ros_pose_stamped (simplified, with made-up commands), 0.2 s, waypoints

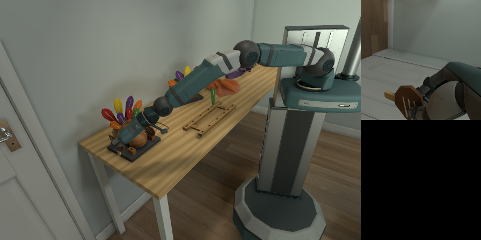R 467 -748 156, -17 -78 -60, 97 -24 3, 2, tips 15 37 125, 24 55 125, 7 52 125. Base. Camera 1051 -292 653, -82 -26 -52, -27 96 -7
pose: {position: {x: 0.4672, y: -0.7476, z: 0.1564}, orientation: {x: 0.707, y: 0.546, z: -0.344, w: 0.289}}
gripper: {position: 0.0017}
thumb: {thumb_x: 0.0152, thumb_y: 0.0366, thumb_z: 0.1247}
index: {index_x: 0.0235, index_y: 0.0547, index_z: 0.1253}
middle: {middle_x: 0.0067, middle_y: 0.0520, middle_z: 0.1250}
base: {forward: 0.0000, left: 0.0000, turn_left: 0.000}

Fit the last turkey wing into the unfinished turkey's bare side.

pose: {position: {x: 0.4680, y: -0.7478, z: 0.1559}, orientation: {x: 0.707, y: 0.547, z: -0.343, w: 0.289}}
gripper: {position: 0.0000}
thumb: {thumb_x: 0.0144, thumb_y: 0.0460, thumb_z: 0.1216}
index: {index_x: 0.0228, index_y: 0.0510, index_z: 0.1240}
middle: {middle_x: 0.0060, middle_y: 0.0462, middle_z: 0.1221}
base: {forward: -0.0267, left: -0.0001, turn_left: 0.008}
